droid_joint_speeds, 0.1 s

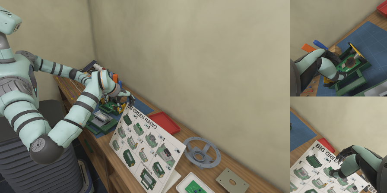R joints 23 73 4 118 96 -100 62, 453 -380 322, 7 0 -100, 100 3 7, 38, tips 13 14 105, 18 64 105, 4 65 105. L joints 63 16 -68 88 69 -131 151, 487 7 116, 6 4 -100, -87 -49 -7, 35, tips 13 -18 104, 17 -63 105, 3 -68 105. Torso joints 329. Base. Camera 207 -927 738, 47 72 -51, 85 -53 4

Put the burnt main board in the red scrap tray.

[0.00, 0.00, 0.00, 0.00, 0.00, 0.00, 0.00, 0.53, 0.000, 0.000, 0.000, 0.000, 0.000, 0.000, 0.000, 0.000, 0.000, 0.00, 0.56, 0.13, 0.01, -0.26, 1.10, -1.22, 0.52, 0.000, 0.000, 0.000, 0.000, 0.000, 0.000, 0.000, 0.000, 0.000, 0.000, 0.000, 0.000, 0.00]
